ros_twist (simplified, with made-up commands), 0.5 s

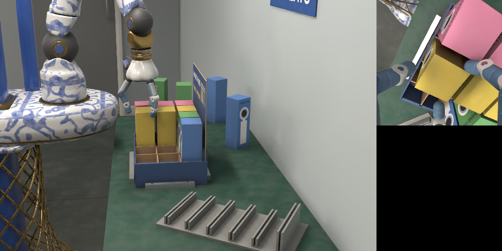R 299 -186 182, 2 5 -100, 100 -5 2, 74, tips 0 -44 146, 40 23 146, -40 23 147. Base. Camera 195 -1552 569, 16 94 -31, 99 -17 0

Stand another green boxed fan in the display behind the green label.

twist: {linear: {x: 0.043, y: 0.086, z: 0.106}, angular: {x: 0.00, y: 0.03, z: -0.28}}
gripper: {position: 0.093}
thumb: {thumb_x: 0.000, thumb_y: -0.019, thumb_z: 0.002}
index: {index_x: 0.012, index_y: 0.007, index_z: 0.001}
middle: {middle_x: -0.018, middle_y: 0.011, middle_z: 0.000}
cmd_vel: {linear: {x: 0.000, y: 0.000}, angular: {z: 0.000}}
